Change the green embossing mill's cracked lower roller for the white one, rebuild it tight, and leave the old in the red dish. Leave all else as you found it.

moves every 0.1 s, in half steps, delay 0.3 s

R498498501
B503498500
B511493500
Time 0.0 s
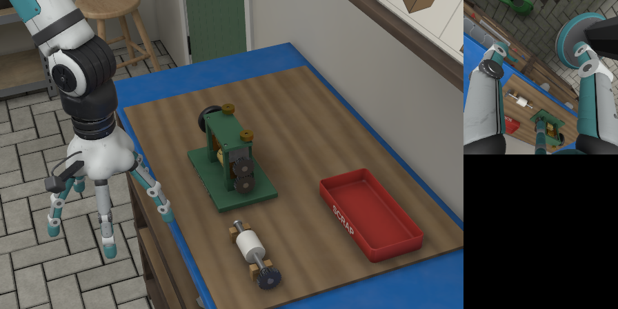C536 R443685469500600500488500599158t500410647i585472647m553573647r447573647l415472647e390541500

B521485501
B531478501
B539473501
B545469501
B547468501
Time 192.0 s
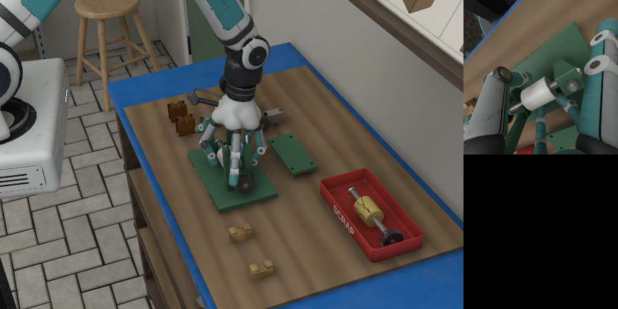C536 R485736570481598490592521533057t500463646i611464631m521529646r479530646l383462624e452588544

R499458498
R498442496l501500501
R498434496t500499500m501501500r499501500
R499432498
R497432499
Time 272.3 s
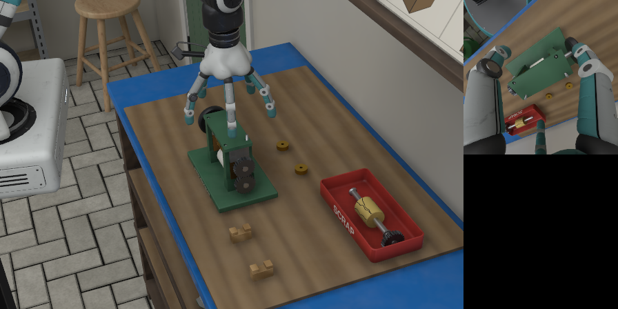C536 R487704570500600500591501541153t500418647i582473647m550569647r450570647l419474647e432564531

R524496499500438500500t500504500i490504500m494491500r506491500l510503500
R524498499500438500500t500505500i490504500m494491500r506491500l511504500
R525500496500438500500t500506500i490504500m494491500r506491500l511504500
R525502496502440499500t500507500i489503500m493491500r507491500l511504500
R523504497502440499500t500507500i489503500m493491500r507491500l511503500
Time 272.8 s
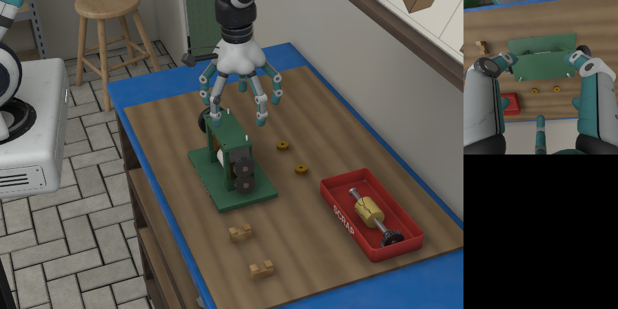C536 R493702570499600499559501581125t500428647i567478647m541556647r459556647l434479647e434566531

R524504499500438500500t500508500i489503500m493491500r507491500l511503500
R524506499500438500500t500508500i489504500m493491500r507491500l511503500
R526508498500438500500t500508500i489504500m493491500r507491500l511504500
R526508498502438499500t500508500i489504500m493490500r507490500l511504500
R523510497502438499500t500510500i490503500m496494500r504494500l505502500
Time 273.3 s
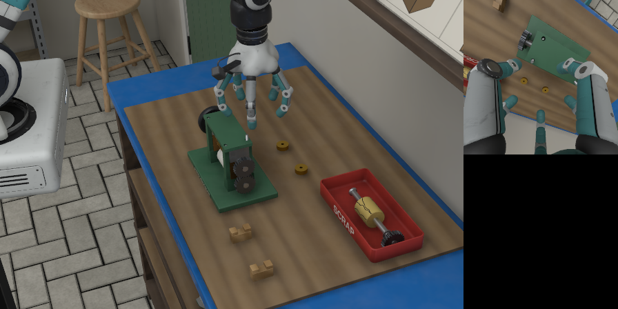C536 R501704570499600499505501600096t500439647i551483647m531543647r469543647l451484647e439569532

R524510499501438497500t500511500i494502500m497495500r503495500l505502500
R524512499499438498500t500511500i496501500m497497500r502497500l504501500
R526514498500438500500t500506500l503501500
R525518496500440500500t500506500
R525518496502440499500t500504498i495502498m497495498r504495498l505502498
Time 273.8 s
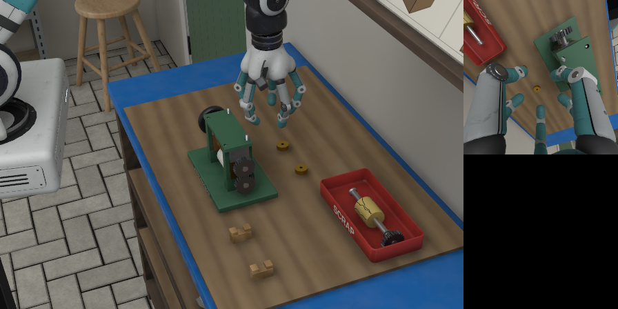C536 R508707570500600500449500586069t500454647i537488647m524533647r476532647l462488647e444573533

R523520497502438499500t500511497i486505495m491487495r509487495l514505495
R524524499500438500500t500502500i501500500m501500500r500501500l499500500
R524530499500438500500r497504501
R523536497500440500500i507497502
R521540498502444499500r498503501
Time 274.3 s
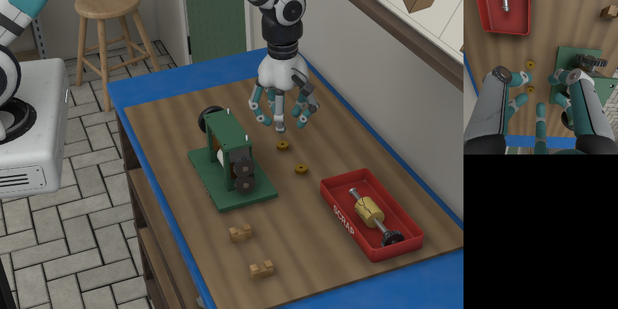C536 R515712570500600500410500544047t500466645i529491644m517524644r482524644l472491644e449578534

R519540497502452499500
R514540497502462499500
R508536498499474498500
R505532497499484498500
R502526499502490499500
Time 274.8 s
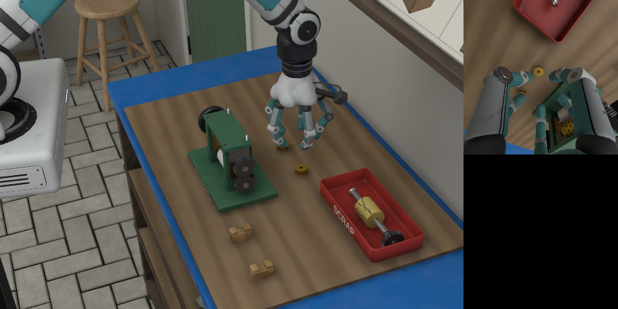C536 R521723570499600500400499494059t500463647i535488646m522530647r478530647l464489646e457587536

R502522499502494499500
R499518498
R498512496
R499504498500500500500
hold
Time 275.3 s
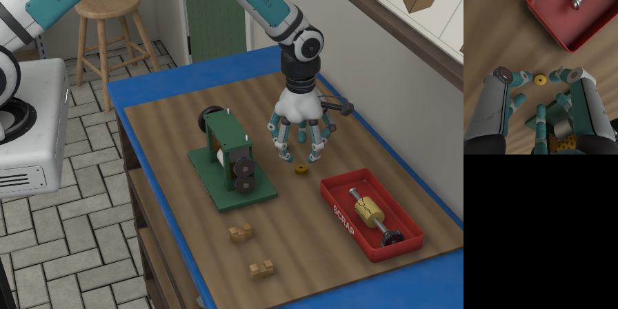C536 R523732570500600500402500482059t500463647i535488646m522530647r478530647l464489646e460594537

hold
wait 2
R497506499t500504500i497501500m498497500r502497500l503501500
R499516498t500507500i494502500m496495500r504494500l506502500
R499520498t500505500i491503500m494492500r506492500l509503500
R500520500t500505500i496502500m497496500r503496500l505501500
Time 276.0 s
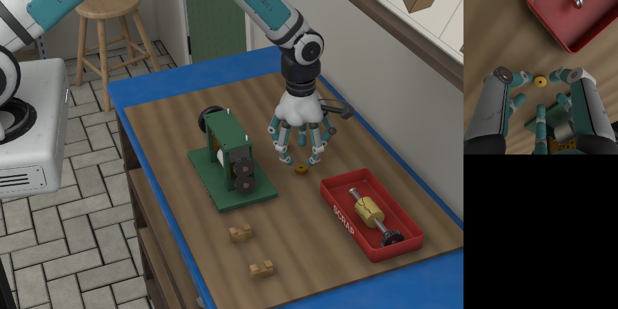C536 R523733570500600500402500482059t500463647i535488646m522530647r478530647l464489646e461595538

R500520500t500505500i496502500m497496500r503496500l505501500
R499522498t500502499i498501499m498498499r502497499l503501499
R498518496t500506498i491503497m494492497r506492497l509503497
R498516496t500501500i498500500m499499500r501499500l502501500
R499512498t500503500i496501499m498497499r502497499l504501499
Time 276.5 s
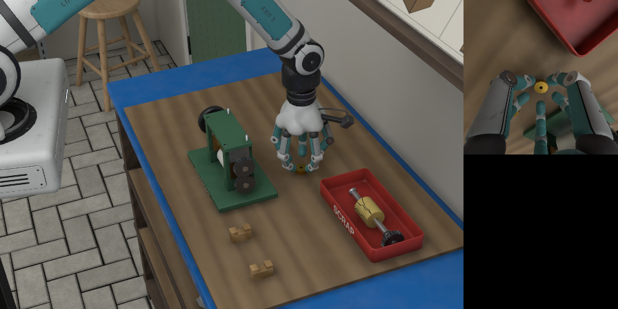C536 R523739570500600500402500482041t500472647i528491646m517523647r483523647l472491647e463599539

R499510498t500499501i502499501m502503501r498503501l498499501
Ri502500501l498499501
R497500499
Rt500501500i501500501m500500501r500500501l500500501
Rt500505500i496501500m498497500r502497500l504501500
